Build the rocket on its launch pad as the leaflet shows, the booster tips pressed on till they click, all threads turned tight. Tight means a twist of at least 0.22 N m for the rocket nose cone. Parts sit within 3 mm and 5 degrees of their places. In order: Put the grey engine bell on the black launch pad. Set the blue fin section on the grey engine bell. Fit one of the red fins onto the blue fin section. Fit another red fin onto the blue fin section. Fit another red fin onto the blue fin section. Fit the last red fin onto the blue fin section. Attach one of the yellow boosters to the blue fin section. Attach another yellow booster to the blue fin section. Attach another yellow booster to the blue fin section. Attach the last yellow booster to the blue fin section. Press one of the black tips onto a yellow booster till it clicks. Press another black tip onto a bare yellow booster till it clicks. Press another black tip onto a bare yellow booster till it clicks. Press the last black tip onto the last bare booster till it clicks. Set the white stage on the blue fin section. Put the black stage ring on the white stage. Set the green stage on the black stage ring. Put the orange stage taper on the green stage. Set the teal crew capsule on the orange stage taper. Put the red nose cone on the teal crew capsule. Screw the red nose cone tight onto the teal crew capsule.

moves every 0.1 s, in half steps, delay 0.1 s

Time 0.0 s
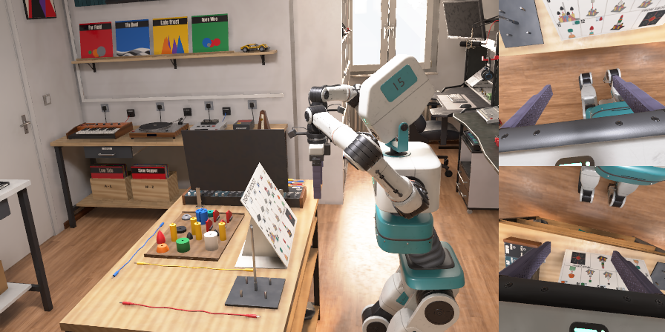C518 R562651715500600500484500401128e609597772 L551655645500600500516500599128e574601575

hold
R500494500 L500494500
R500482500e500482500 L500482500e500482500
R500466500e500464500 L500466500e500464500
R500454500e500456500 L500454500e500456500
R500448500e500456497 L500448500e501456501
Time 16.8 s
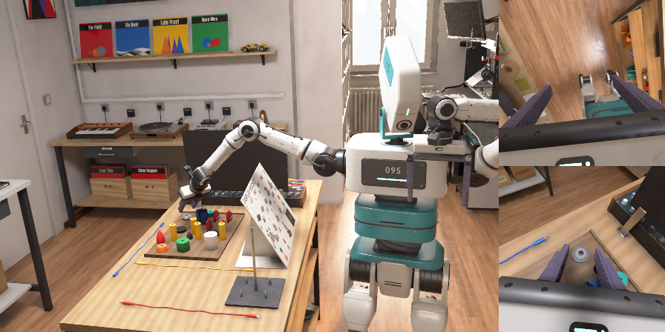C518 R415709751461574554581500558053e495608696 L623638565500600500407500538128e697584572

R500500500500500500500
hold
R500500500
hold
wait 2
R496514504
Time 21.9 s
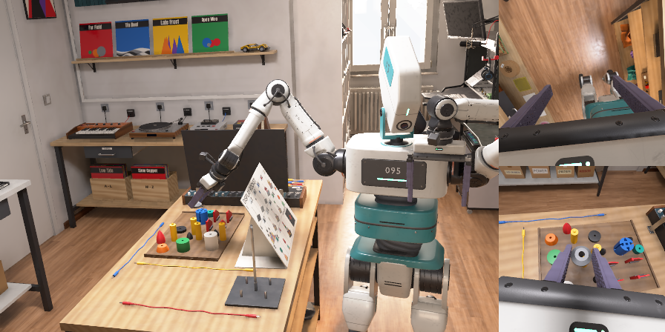C518 R434679693442575532549500587042e521575691 L623638565500600500407500538128e697584572

Re498532566
Re497536562
R499500499501500501500e495540561
Re494544556
Re496544552
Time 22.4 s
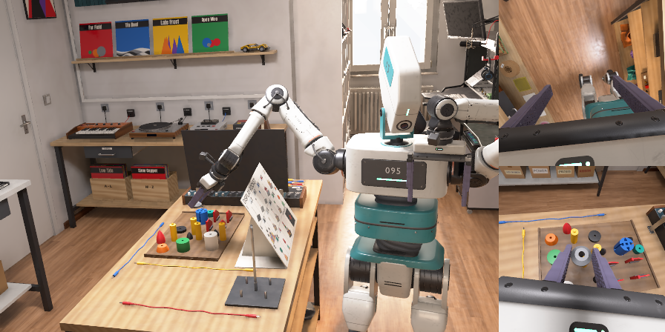C518 R434679693442574532549500587042e521583708 L623638565500600500407500538128e697584572

Re496548549
Re496550547
Re496550541
hold
Re498512510
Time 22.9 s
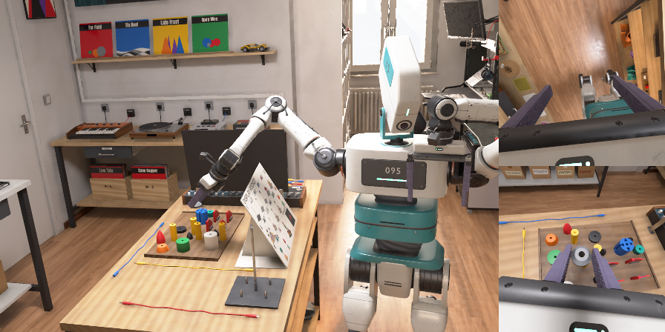C518 R434679693441574532548500587042e520597721 L623638565500600500407500538128e697584572

hold
hold
hold
R508490476500494500500
R517480450500488500500
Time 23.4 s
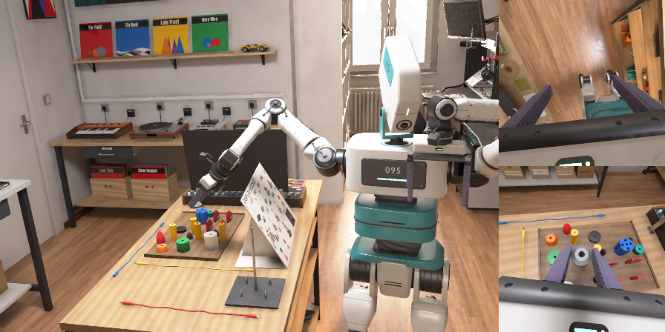C518 R434679693441574533549500587042e519598722 L623638565500600500407500538128e697584572

R525472426500484500500
R529466409499482499500
R531462405500480500500
R532464404500478500500
R532464401500478500500
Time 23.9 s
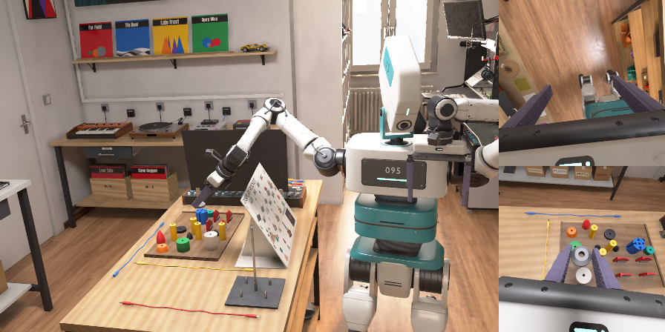C518 R441671672437574523535500594042e517597719 L623638565500600500407500538128e697584572

R531462402500478500500
R531464402499478499500
R534464403499478499500
R536464403500478500500
R539466403500476500500e467504454
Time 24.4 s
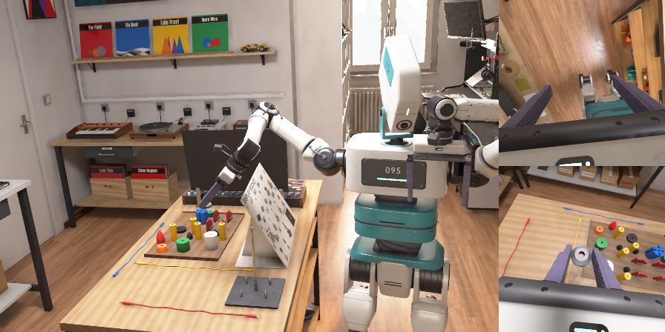C518 R450661646434574510515500599042e509600712 L623638565500600500407500538128e697584572

R546470405497476500500e476494452
R553474407497476500500e483484448
R560478411500476500500
R565480414500476500500
R574486418497476500500
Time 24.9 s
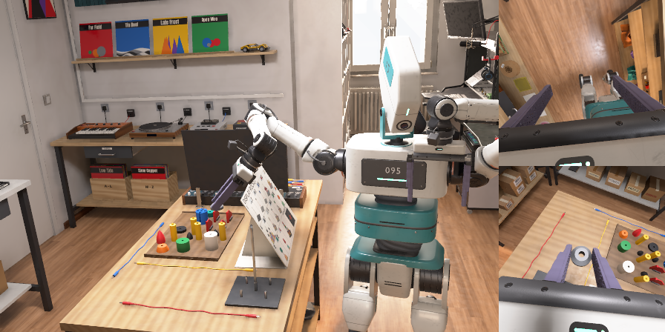C518 R463653620433574496493499600042e502596697 L623638565500600500407500538128e697584572

R581490422497476500500
R582496429499478499500
R580504436499478499500
R559518452499484499500
R537528472499490499500
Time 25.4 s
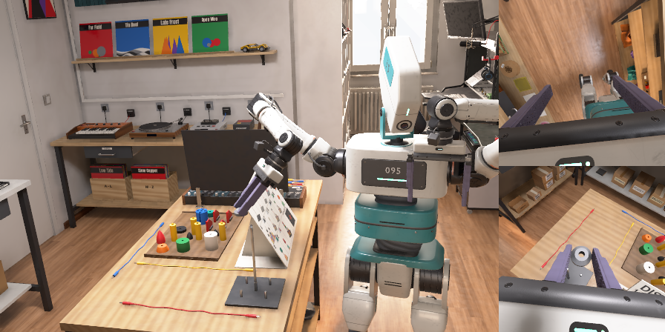C518 R485651600435574482473499596042e506585682 L623638565500600500407500538128e697584572

R516522488
R504508496
hold
hold
R499502499
R497506500
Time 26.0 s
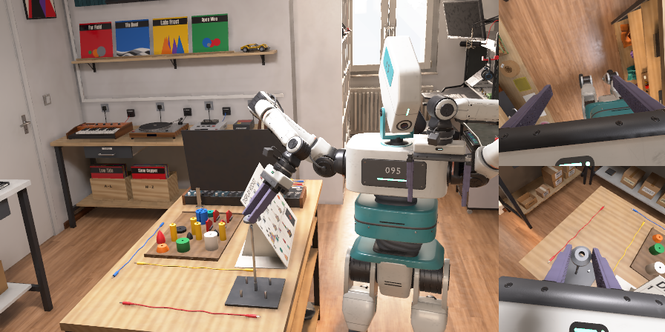C518 R490655596437574479468500595042e507583678 L623638565500600500407500538128e697584572

R499512501
R500516500
R500518500
R500522500
R500536500
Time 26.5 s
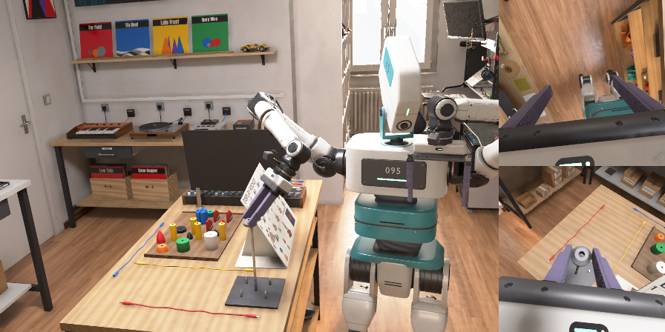C518 R489659596436574479469500595042e507584677 L623638565500600500407500538128e697584572

R500558500
R499576499
R500592500e464542457
R499600501e460554453
R497602500
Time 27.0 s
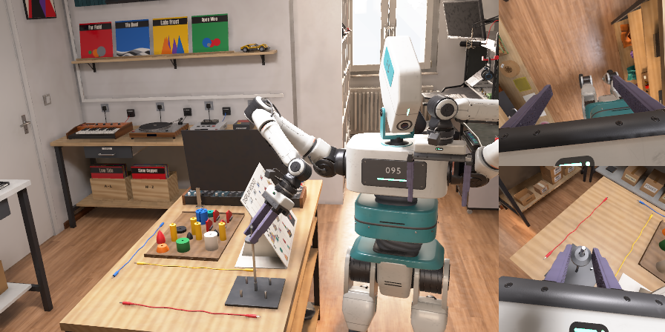C518 R490675596436574479469500595042e502589668 L624638566500600500407500538128e697584572

R499600499
R499600499
R499592501
R500578500
R500556500
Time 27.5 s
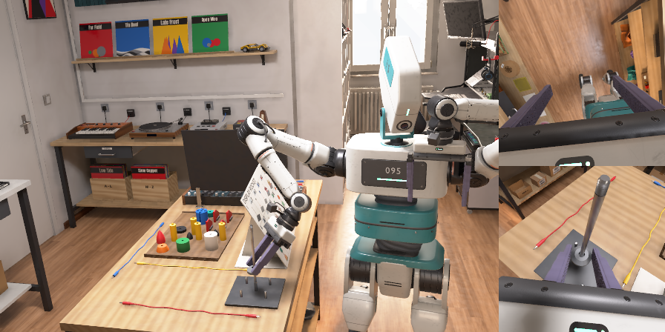C518 R489703596436574479469500595042e497601651 L623638565500600500407500538128e697584572

R500540500
R500536500
R496542498
R496534498
R496522498
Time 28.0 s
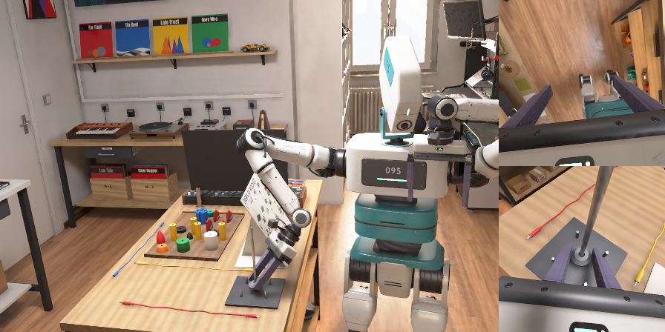C518 R490715596436574479469500595042e495609644 L624638566500600500407500538128e697584572

hold
hold
hold
R496502498500500500510
hold
hold
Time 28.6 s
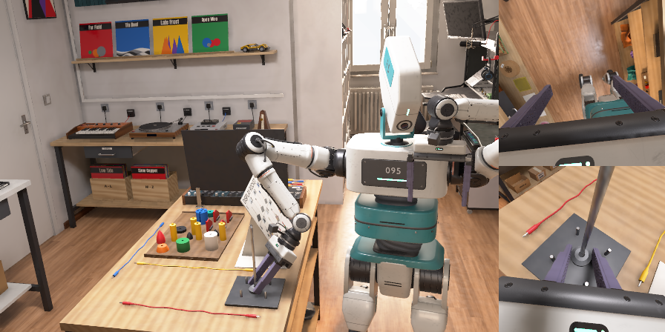C518 R490718596436574479469500595042e495611642 L624638566500600500407500538128e697584572

hold
R510488505
R526468508e492496521
R532442509500502500500
R524420508500508500500
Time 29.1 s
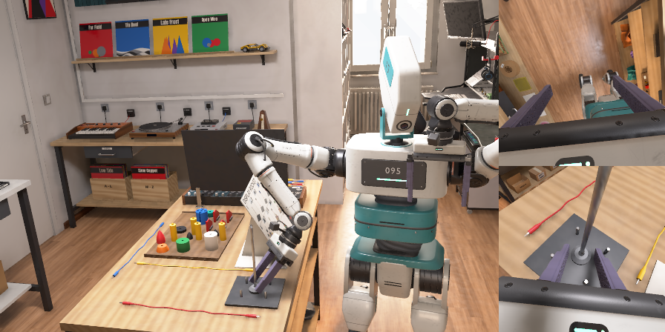C518 R492715597436574479468500595052e494611644 L623638565500600500407500538128e697584572

R507404502500512500500
R485396495501518499500
R472394490501520499500
R469394490500520500500
R469394493501522501500
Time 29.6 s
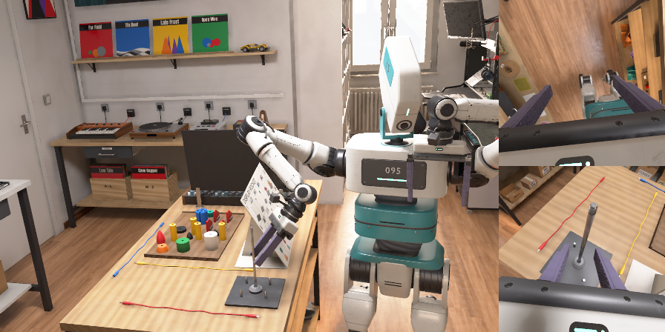C518 R492689597435575487480500598052e497599656 L623638565500600500407500538128e697584572

R468394497501522501500
R463398509500524503500
R455404527500526503500e507486537
R449420551500526500500
R445440571500526500500
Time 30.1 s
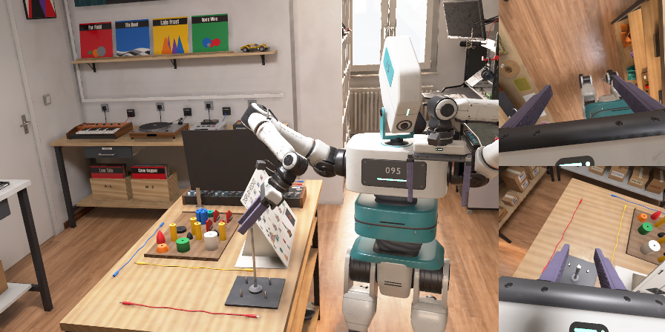C518 R482661599433575501502500600052e500591665 L624638565500600500407500538128e697584572

R444460588501526501503e504498567
R445478598500524503500e510496574
R449490602500524503500e516498577
R451498604501522501500e522498575
R451500604503520503500e520506573
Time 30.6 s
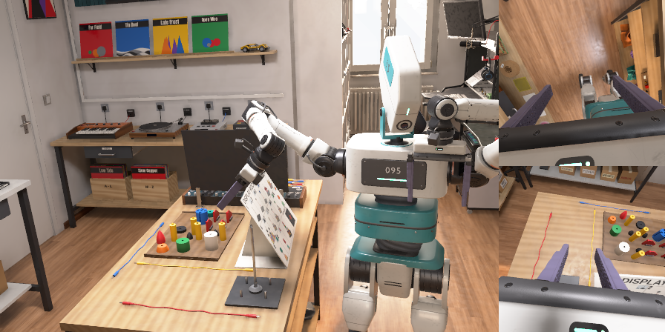C518 R468651622436575516525501597055e501592686 L623638565500600500407500538128e697584572

R451502604503520503500e526502568
R451502604501522501500e529504565
R451498604501522501500e528508561
R452500605501522501500e528508555
R450500606501522501500
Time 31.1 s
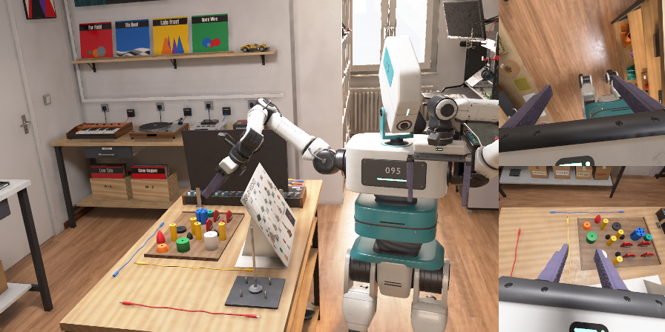C518 R454651650440575528543501590055e508594705 L623638565500600500407500538128e697584572

R449500605501520501500
R452500605504520502500
R452500605504522502500
R451498604501522501500
R451498604501520501500
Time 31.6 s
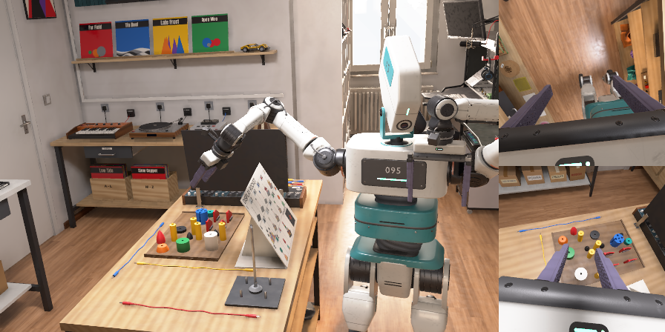C518 R441651679447575540559500580055e516596716 L623638565500600500407500538128e697584572

R452498605501520501500
R452498605501520501503
R452500605503520503500
R453506604503520503500
R459516604501522501500
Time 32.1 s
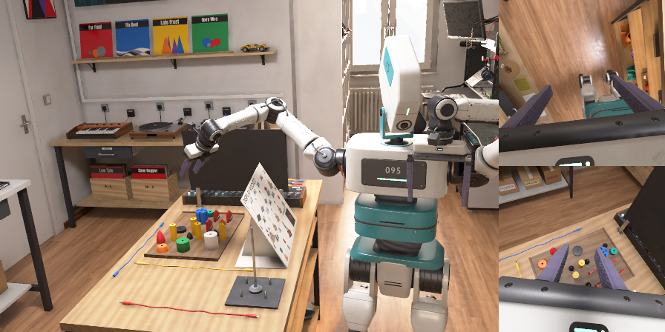C518 R429652707455575549574500568055e518597720 L623638565500600500407500538128e697584572

R471534599501526501500
R484554593503528503500
R499572579503526503500
R514586563501526501500
R527596545501524501500e488528505
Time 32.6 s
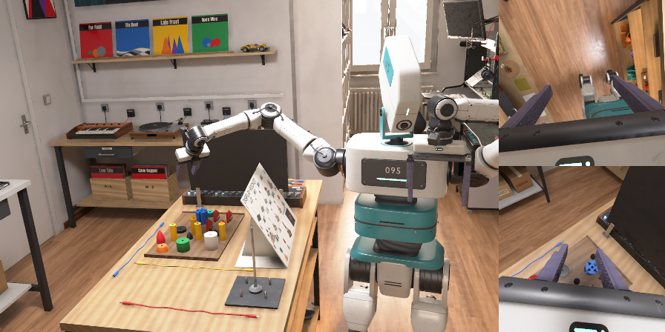C518 R423663732468575558588500548058e514602720 L623638565500600500407500538128e697584572

R537600532501522501500e490528507
R537602520500518500500
R536600516500516500500
R526588511500512500500
R514570506500508500500
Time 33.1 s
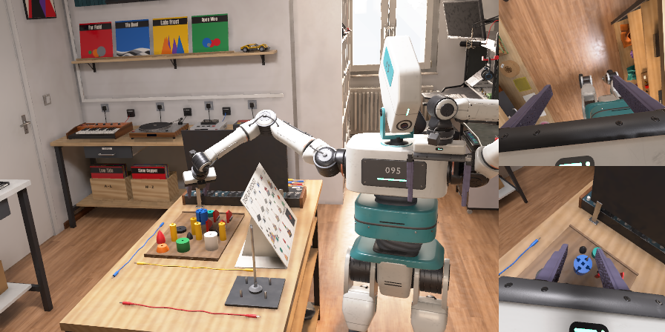C518 R432691741480574564595500530058e510609720 L623638565500600500407500538128e697584572

R504546502
hold
R500502500
hold
hold
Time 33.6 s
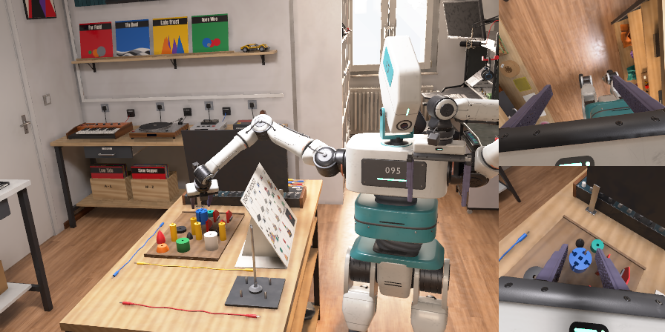C518 R433701742482574564596500527058e507613719 L623638565500600500407500538128e697584572

R500518500
R501534499
R501540499
R500538500
R500530500
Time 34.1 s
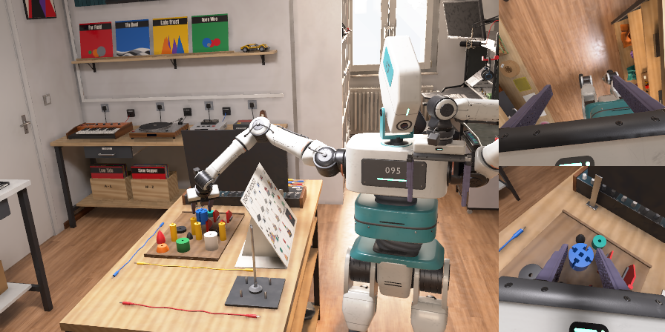C518 R434708742482574564596500527058e505615717 L623638565500600500407500538128e697584572

R499522499
R500512500
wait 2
R500500500500500500460
R500500500500500500460
R500500500500500500460
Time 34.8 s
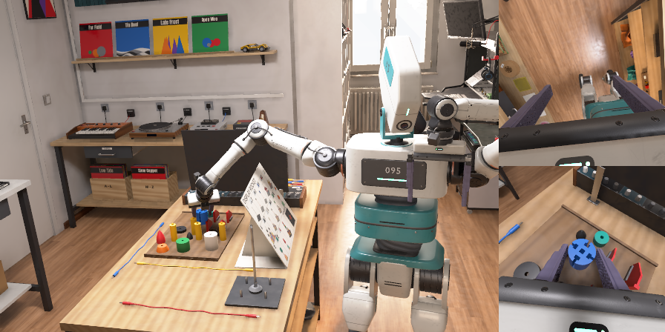C518 R434712742482574564596500527058e503617716 L623638565500600500407500538128e697584572

hold
R500500500500500500460
R500500500500500500490
R500500500500500500490
R500500500500500500490
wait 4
R500482497
R502462493e515488514
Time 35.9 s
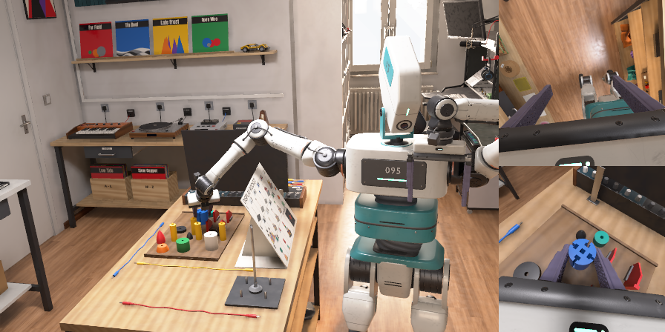C518 R434712741482574564596500527050e503617716 L623638565500600500407500538128e697584572

R505442485
R509430471500498500500
R513428451501492499500
R516432434501484499500
R518442419500478500500
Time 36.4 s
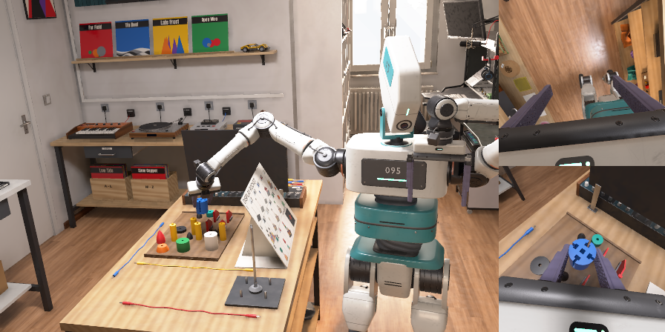C518 R436695732479574563595500532050e509611719 L623638565500600500407500538128e697584572

R519448410500472500500e522478510
R519450408500470500500e518484508
R521450406499472499500
R521452406499472499500
R521452406501470499500
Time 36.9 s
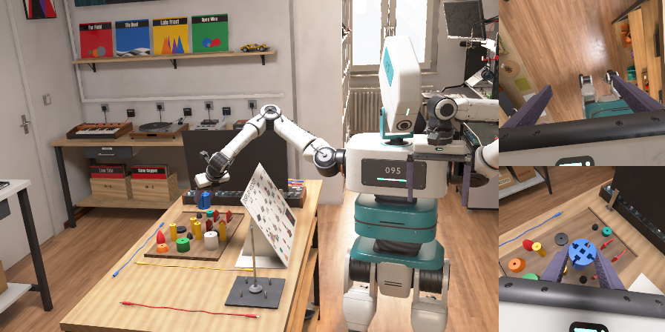C518 R441680708463574556584501555050e514604721 L623638565500600500407500538128e697584572

R521452403501470499500
R521452403499472499500
R521452403499472499500
R522452405500470500500
R522452405500470500500
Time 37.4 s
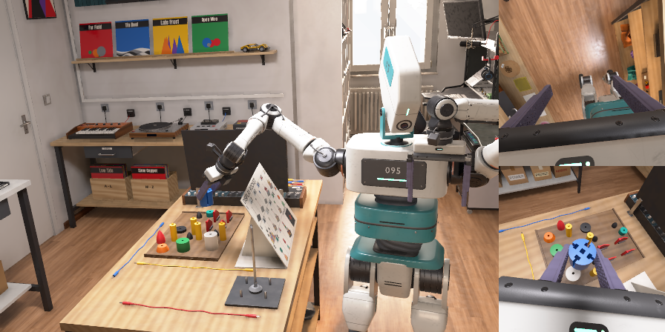C518 R447666682449574544565500576050e513602719 L623638565500600500407500538128e697584572

R521452403500470500500
R521450403500470500500e479490468
R521452403499470499500e485478462
R524450404499470499500e494464457
R524450404497470500500e495464456
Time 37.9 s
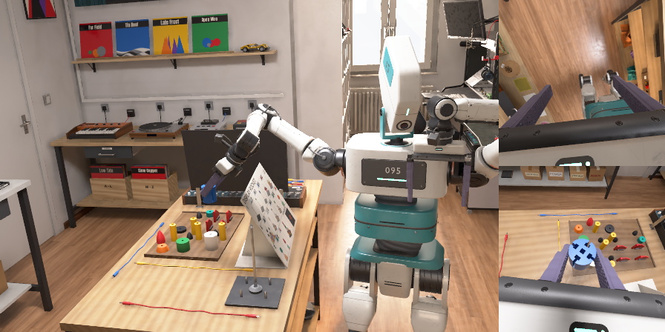C518 R453653655439574528541499591050e508600711 L623638565500600500407500538128e697584572

R524452401499470501500e492472456
R527454401499470501500e493474453
R534462400499468499500e498472456
R542468400499466499500
R553478404497466500500
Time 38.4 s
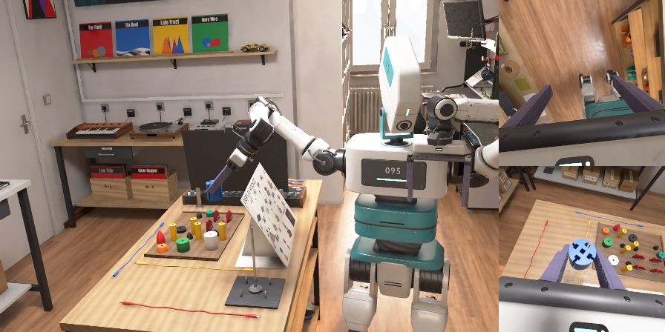C518 R461641628434574510513499599050e507591698 L623638565500600500407500538128e697584572

R562490407497466500500e499480460
R570504413499466499500e498486462
R574514418499466499500
R579524426499468499500
R576532437499472499500
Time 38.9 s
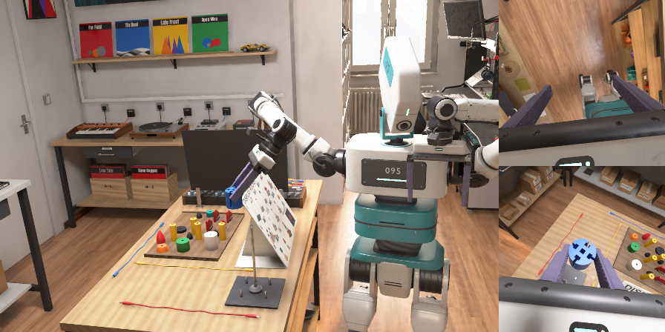C518 R480641605434574489482499598050e508585687 L623638565500600500407500538128e697584572

R555540456499480499500
R531542475499488499500
R513528488499494499500
hold
hold
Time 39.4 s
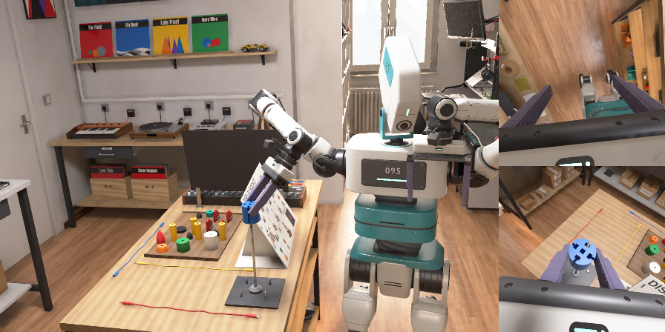C518 R490649596436574480469500595050e509582679 L623638565500600500407500538128e697584572

hold
R500504500
R499508499
R499512499500498500500
R500516500
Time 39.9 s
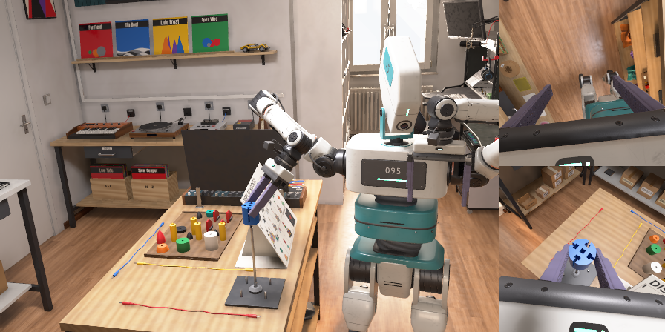C518 R490650596437575479469500595050e509582679 L623638565500600500407500538128e697584572

R500520503
R500524500
R500538500
R500556500
R500578500
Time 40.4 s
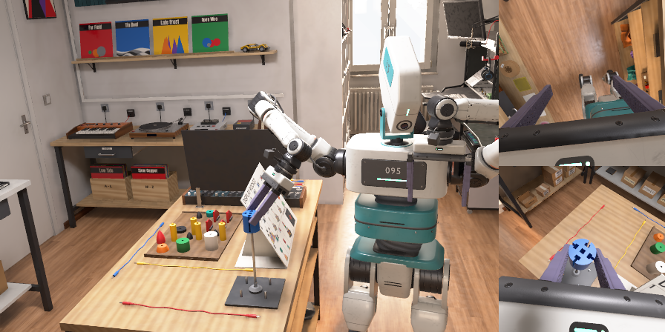C518 R490659596437575479468500595050e507583677 L623638565500600500407500538128e697584572

R500594500e477524453
R500604500e460548447
R500606500e463552444
R500604500e475546442
R501600499
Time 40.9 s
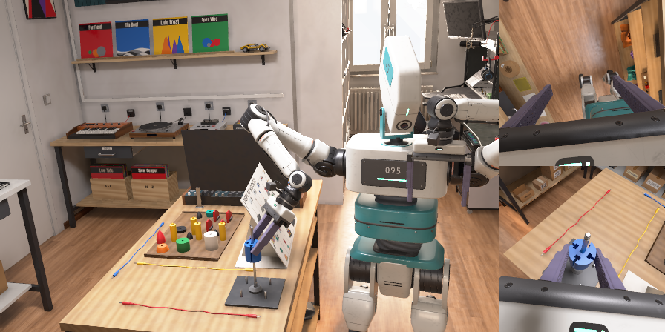C518 R490685596437574479469500595050e500592664 L623638565500600500407500538128e697584572

R500586500
R500570500
R500552500
R500536500
R503524500
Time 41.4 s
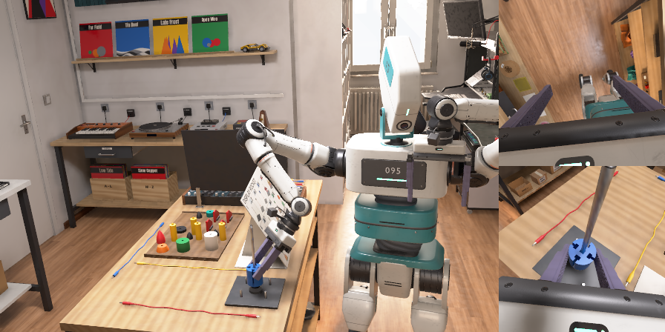C518 R490705596437574479468500595050e496602650 L623638565500600500407500538128e697584572

R500518500
R500510500
hold
hold
R500504500500500500510
hold
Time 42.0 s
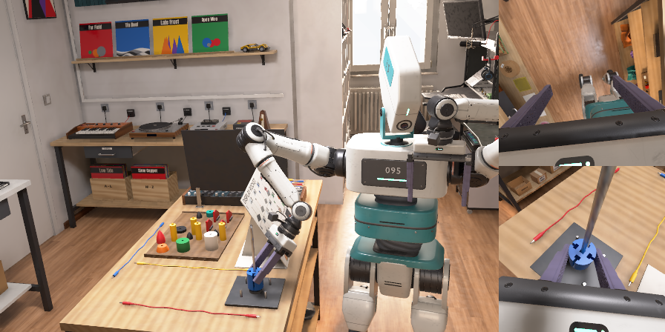C518 R490708596436574479468500595050e496604648 L623638566500600500407500538128e697584572

hold
hold
R503496500
R517480507e495502512
R532462512e495498521
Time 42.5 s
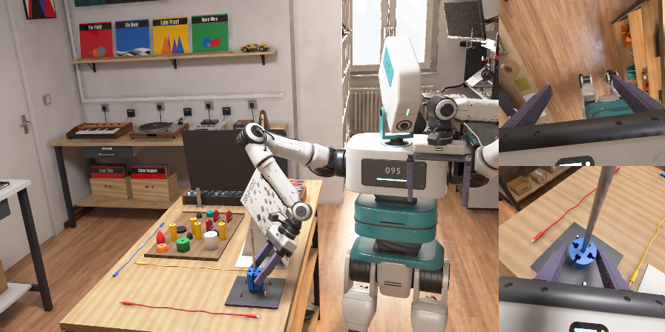C518 R491708596436574479468500595060e496605647 L623638565500600500407500538128e697584572

R536458513
R531462510501500499500
R508472500503500495500
R483478493506502492496
R460472488508500485500
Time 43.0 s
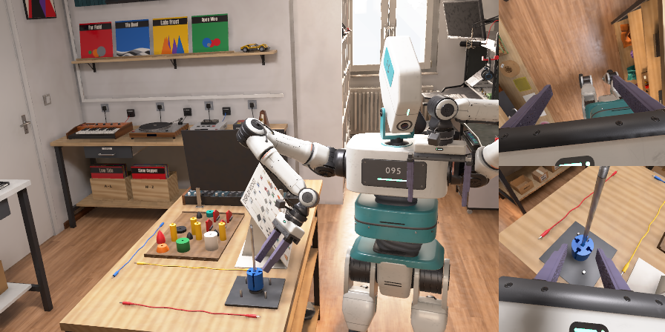C518 R497698598438576480468499595060e496601653 L624638565500600500407500538128e697584572

R447460483507496481493
R440448484504492480500
R433442488500488482500
R425440497498486483500
R420442507496484487495
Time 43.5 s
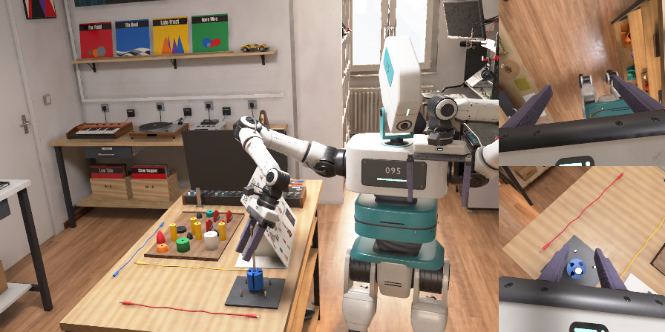C518 R481685595455587479462503593053e492604676 L623638565500600500407500538128e697584572

R420446521498484491500
R419454535499484493497e490594563
R418466549499482496500
R420478561501482499500
R428490570507482499500e501638499
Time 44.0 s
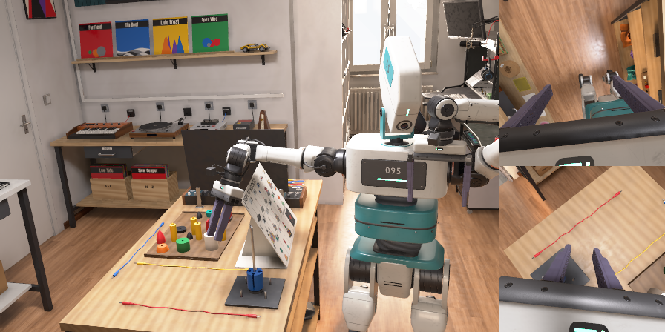C518 R459673604467589470448509585045e490629695 L623638565500600500407500538128e697584572

R435500580509484498495e510602496
R500500500500500500500
L497498500
hold
R499506499
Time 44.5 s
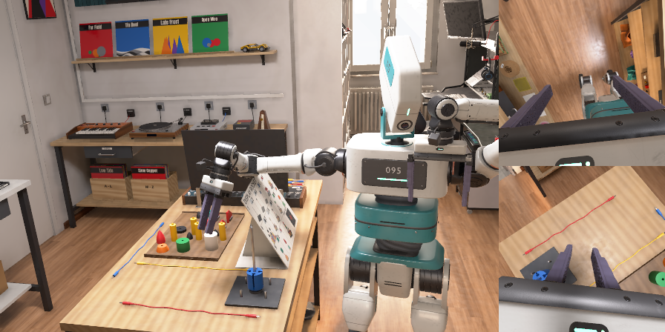C518 R453670609468590469443508582040e490645695 L624638566500600500407500538128e697584572

hold
R497502500
R496494501
R496488501
R496486501
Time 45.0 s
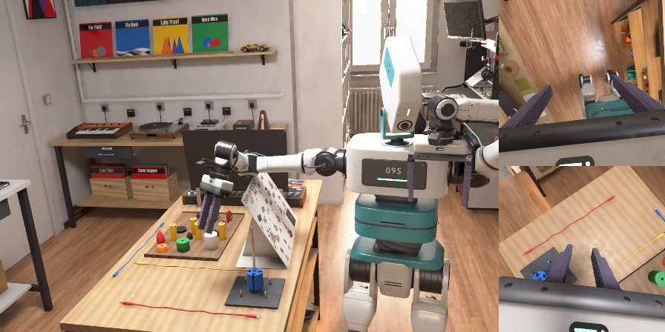C518 R453670609469590470443508582040e490644695 L624638565500600500407500538128e697584572

R497488500
hold
hold
hold
R500496500500500500480
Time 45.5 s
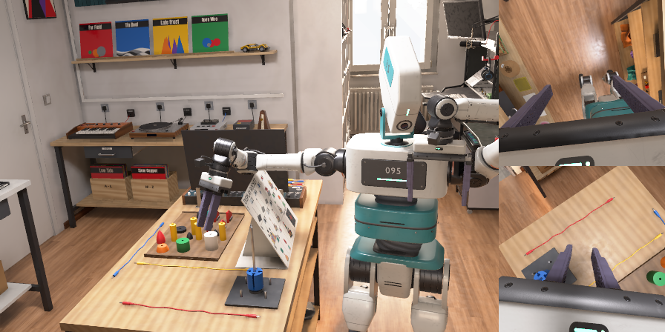C518 R453668609469590470444508582040e489641695 L623638565500600500407500538128e697584572

R500476500501500501500
R499452499503500503500
R500432497504500502500
R499422501504502502500
R496432517504512499500
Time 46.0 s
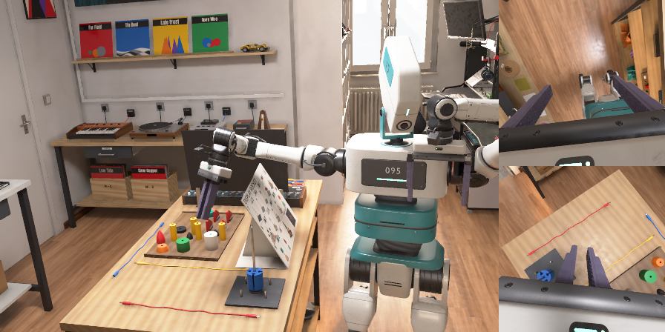C518 R452656609467590472444505583020e490626696 L623638565500600500407500538128e697584572

R497456535506522497500
R495488548507528496500
R493510552507528496500
R496518544506522497500
R498514531506516497500
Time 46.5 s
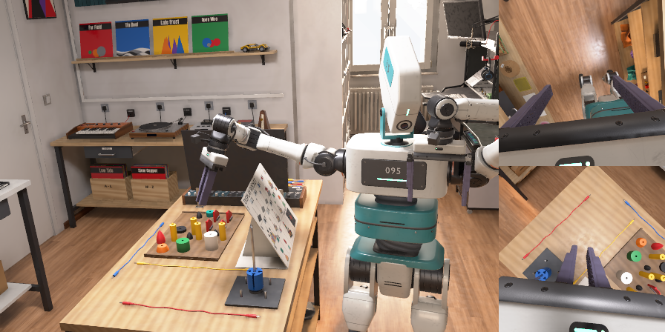C518 R451650620465592484462502593020e493617697 L623638565500600500407500538128e697584572

R499508517504510499500
hold
hold
hold
hold
Re510476508
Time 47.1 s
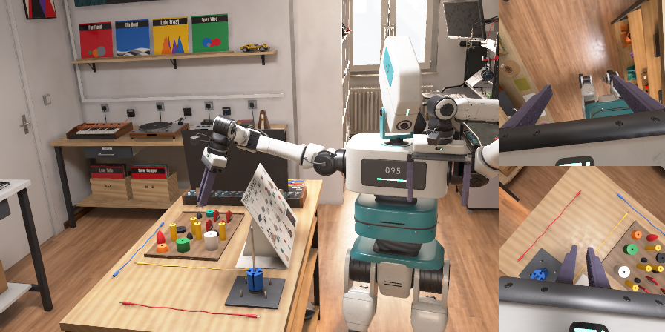C518 R451651623465593488468500595020e492619697 L623638565500600500407500538128e697584572

Re521452514
Re527440516
Re532434512
Re535432506
Re538432501
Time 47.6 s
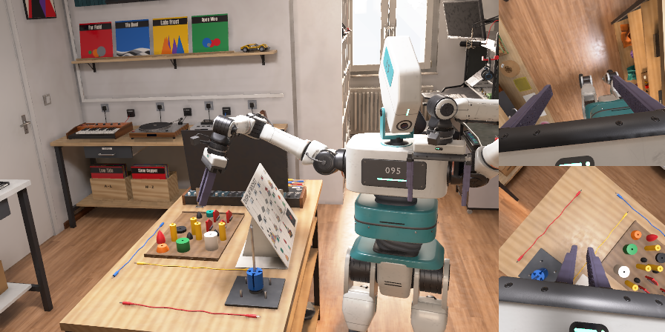C518 R451651623465593489468499595020e498606700 L623638565500600500407500538128e697584572

Re541432495
Re543432488
Re543436482
Re545440478
Re535456479
